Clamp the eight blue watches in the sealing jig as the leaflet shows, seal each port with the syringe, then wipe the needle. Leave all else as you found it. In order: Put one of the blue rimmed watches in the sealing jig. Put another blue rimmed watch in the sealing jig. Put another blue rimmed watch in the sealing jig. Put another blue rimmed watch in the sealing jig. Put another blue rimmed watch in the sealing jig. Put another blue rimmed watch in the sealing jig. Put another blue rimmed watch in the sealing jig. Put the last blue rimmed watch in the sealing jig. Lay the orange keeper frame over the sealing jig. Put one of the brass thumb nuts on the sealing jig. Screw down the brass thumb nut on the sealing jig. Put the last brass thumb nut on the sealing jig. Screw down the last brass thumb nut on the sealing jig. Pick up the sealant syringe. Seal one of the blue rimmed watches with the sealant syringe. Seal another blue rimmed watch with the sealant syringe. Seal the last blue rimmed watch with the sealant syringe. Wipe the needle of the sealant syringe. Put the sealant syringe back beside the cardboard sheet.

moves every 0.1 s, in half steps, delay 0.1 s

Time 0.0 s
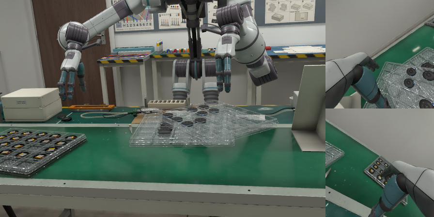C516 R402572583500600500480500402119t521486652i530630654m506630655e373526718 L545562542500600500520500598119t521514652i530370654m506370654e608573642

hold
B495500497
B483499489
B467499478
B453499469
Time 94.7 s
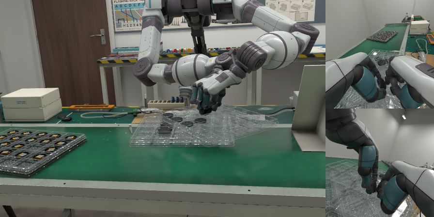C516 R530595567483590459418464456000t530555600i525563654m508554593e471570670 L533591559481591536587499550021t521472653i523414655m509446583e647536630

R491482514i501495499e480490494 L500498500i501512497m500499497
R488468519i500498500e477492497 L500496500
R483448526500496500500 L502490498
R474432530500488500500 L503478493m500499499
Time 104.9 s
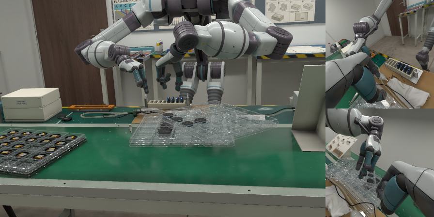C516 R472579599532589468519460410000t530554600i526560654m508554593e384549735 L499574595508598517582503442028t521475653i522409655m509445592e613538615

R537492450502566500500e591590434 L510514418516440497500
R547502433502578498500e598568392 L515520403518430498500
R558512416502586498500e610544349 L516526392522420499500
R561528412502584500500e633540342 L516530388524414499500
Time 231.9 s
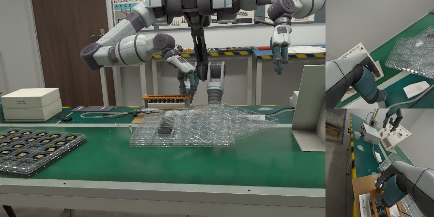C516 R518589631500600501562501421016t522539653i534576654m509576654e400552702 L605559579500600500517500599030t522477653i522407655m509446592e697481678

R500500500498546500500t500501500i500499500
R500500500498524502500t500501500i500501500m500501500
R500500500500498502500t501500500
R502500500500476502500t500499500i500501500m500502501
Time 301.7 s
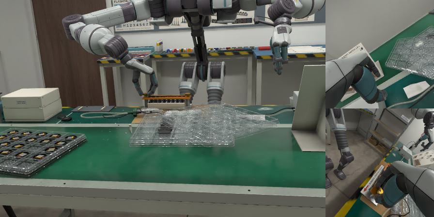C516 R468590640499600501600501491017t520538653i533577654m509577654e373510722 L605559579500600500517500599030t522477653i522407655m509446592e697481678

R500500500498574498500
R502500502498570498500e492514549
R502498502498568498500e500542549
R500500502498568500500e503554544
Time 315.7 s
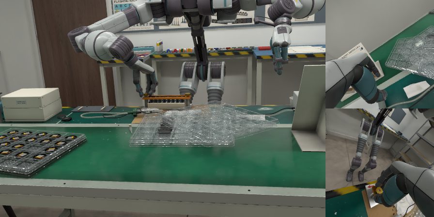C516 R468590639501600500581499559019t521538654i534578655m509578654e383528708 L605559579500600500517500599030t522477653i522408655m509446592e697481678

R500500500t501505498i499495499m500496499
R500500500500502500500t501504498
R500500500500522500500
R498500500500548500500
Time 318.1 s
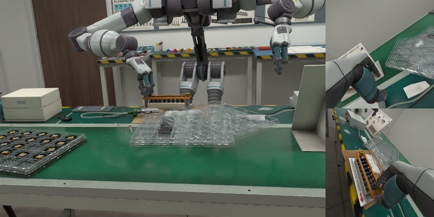C516 R468590640499600499559500419023t521535653i534578655m509580654e374530743 L605559579500600500517500599030t522477653i522407655m509446592e697481678

R500500498502424498500t500498500i500503500m500503500
R502500498502422498500i500504500
R502500500502420498500
R502498498502416500500
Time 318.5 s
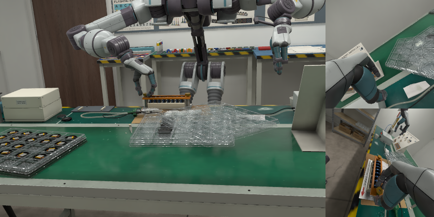C516 R468590640500600499592500461030t521533653i534583655m509583654e374526737 L605559579500600500517500599030t522477653i522408655m509446592e697481678

R500500498502406500500i500500499e525510413
R502500498502398500500t500501500i500496499m500499500
R502500498502400502500t500504500i500494499m500496500
R504498497502412502500i500496500e538504408
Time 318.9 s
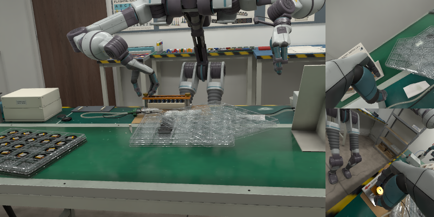C516 R468590640501600499596500527029t521533653i534582654m509583654e378528721 L605560579500600500517500599030t522477653i522407655m509446592e697481678

R502498500502442502500i500496500m500496500
R502498500502472502500t500503500i500497500m500496500
Ri500501500m500496500
Rt500503500
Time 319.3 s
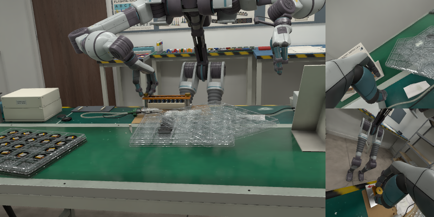C516 R468590639501600500581500559020t521537653i534578654m509578654e383529709 L605560579500600500517500599030t522477653i522408655m509446592e697481678

Rt500501500i500499500m500500499
Rt501504499i499496500m500498499
R500500500500504500500
R500500500500526500500t501505499i499497499m500497499
R498500500500550500500t500503499i500498499
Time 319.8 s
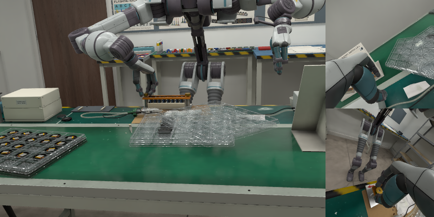C516 R468590639500600500581500558018t521538653i533577655m509577654e384529708 L605560579500600500517500599030t522477653i522408655m509446592e697481678

R498500502500568500500e471494565
R498500500500576498500
R498500500500578498500t501504499
R498500500498576498500t501505499i499497499
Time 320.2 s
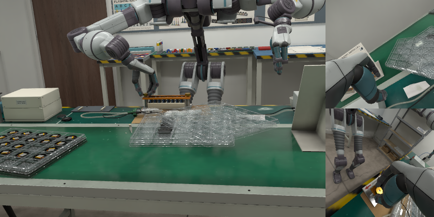C516 R468590639499600501598500519018t521538653i534577654m509577654e379528720 L605559579500600500517500599030t522477653i522407655m509446592e697481678

R500500502498576498500e476482570
R500498502498578498500
R500498500498576498500i500498500
R500500500498574498500
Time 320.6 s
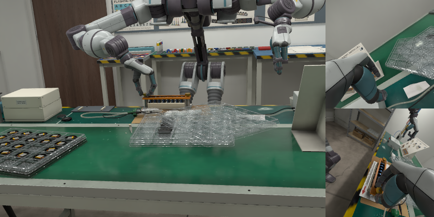C516 R468590640499600501593501464018t521539653i533577654m509577654e374525733 L605559579500600500517500599030t522477653i522407655m509446592e697481678

R500500500498574498500e500522549
R500500502498574500500
R500500500498572500500
R500498498496568501500t502503499m500499500
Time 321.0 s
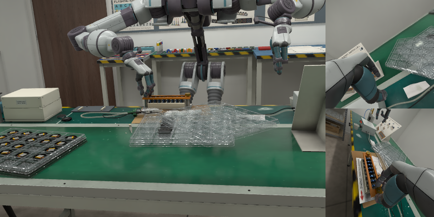C516 R468590640500600501563501422017t520539653i534577655m509576654e374529742 L605559579500600500517500599030t522477653i522407655m509446592e697481678

R502498498496550501500t501501500i500499500
R502498500498530500500t499500500i500501500m500501500
R500500500498504500500t499500500
R500500500498482502500t500499500i500502500m500502500
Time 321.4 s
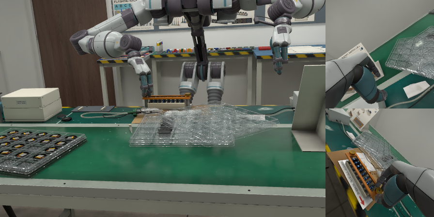C516 R468590640501600500531500405018t520538653i534577655m509576654e376534744 L605559579500600500517500599030t522477653i522407655m509446592e697481678

R500500500500458502500m500502500
R500500500500436500500t500498500i500503500m500503500
R500500498500426500500t500496500i500504500m500505500
R500500498500424498500t500497500
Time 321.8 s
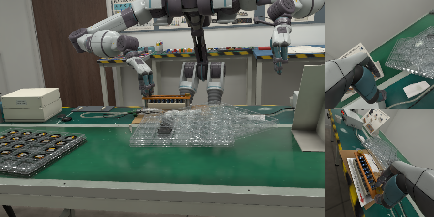C516 R468590640499600500555500416022t520536653i534579655m509578654e374530743 L605559579500600500517500599030t522477653i522407655m509446592e697481678

R500500498502424498500t501498500i500503500m500503500
R500500498502420500500t501499500m500502501
R500498498502416500500
R502498498502410500500
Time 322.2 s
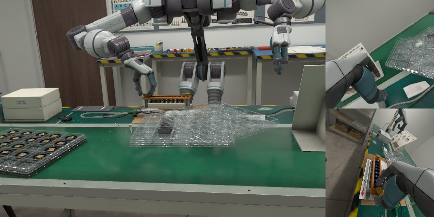C516 R468590640499600499591500458029t521534653i534584655m509583654e374527736 L605559579500600500517500599030t522477653i522408655m509446592e697481678

R502500498502402500500
R502500498502398502500t501502500i499497500m500497500
R502500498502402502500t501504501i499494500m500495500e538506398
R502498498502420502500m500495500
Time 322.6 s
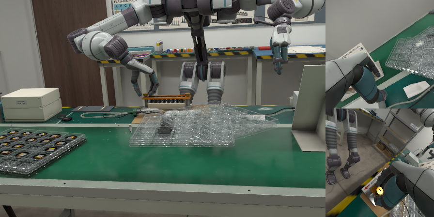C516 R468590640501600499597500524029t521533653i534583655m509583655e379530720 L605559579500600500517500599030t522477653i522407655m509446592e697481678

R500498500504452501500t500504500i500494500m500495500
R500500502503480504500t500501500i500499500m500499500
Rt500504499i500498499m500498499
R498500500t500505499i500498499
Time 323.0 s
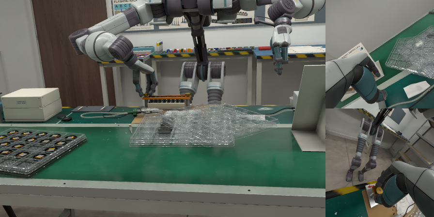C516 R468590639501600500581500559020t522538653i534578655m509578655e384531709 L606560579500600500517500599030t522477653i522407655m509446592e697481678

Rt500505498
Rt501506499i500497500m500496499
R500500500500510500500t500504499m500496499
R500500500500534500500t500503499m500497499
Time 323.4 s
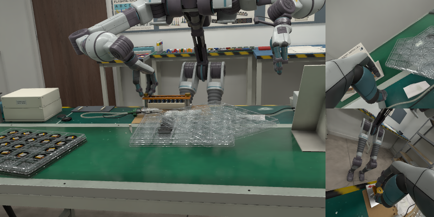C516 R468590639500600500581500559018t522539653i534577655m509578655e384531709 L605560579500600500517500599030t522477653i522407655m509446592e697481678

R498500502500556500500t500503499
R498500502500570498500t501504499e471492567
R498500502500576498500m500497499
R500500500500578498500t501505499m500496499
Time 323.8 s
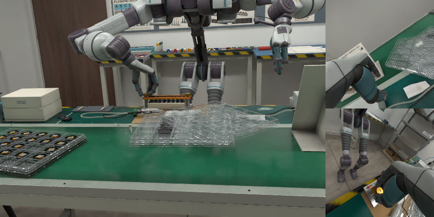C516 R468590640499600501596500528018t521539653i534576655m509578655e380530718 L605559579500600500517500599030t522477653i522408655m509446592e697481678

R500500500498578498500i499498499
R500500500498578498500e476484570
R500500502498578498500
R500498502498576498500
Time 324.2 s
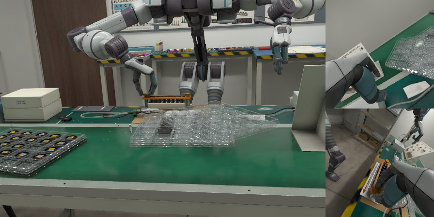C516 R468590640499600501596501473017t521539653i534576655m509578655e375528732 L605559579500600500517500599030t522477653i522407655m509446592e697481678

R500500502498576498500
R502500500498576498500
R502500500498574498500
R502498500498570500500
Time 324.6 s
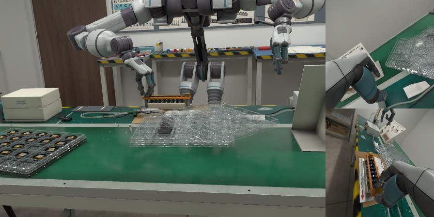C516 R468590640500600501568501427017t521539653i533576655m509577655e373528741 L605559579500600500517500599030t522477653i522407655m509446592e697481678

R502498500498562500500t501503499i500499499m500498499
R502500498498542500500t500501500i500499500m500499500
R500498498t500499500i500501500m500501500
R500500500498494502500
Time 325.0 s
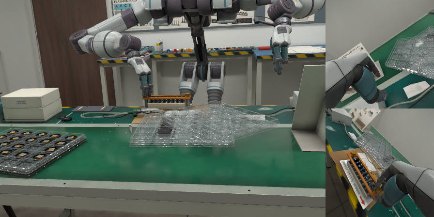C516 R468590640501600501532500405018t521538653i534576654m509577654e375534744 L605559579500600500517500599030t522477653i522407655m509446592e697481678

R500500500498474502500t501500500i500502500m500502500e492478500
R500500498500452500500t501499500m500502500
R500500498500434500500t500496500i500504500m500504500
R500502498500426500500t500494500i500505500m500506500
